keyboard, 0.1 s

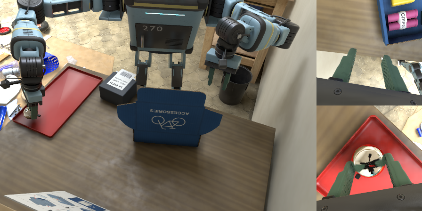R -448 862 743, -21 97 -13, -52 0 85, 53. L 252 704 765, -1 99 -14, -88 5 47, 44. Base. Camera 906, 4 73 68, 100 -5 0

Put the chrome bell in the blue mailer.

R> d5 r23 q1 x8
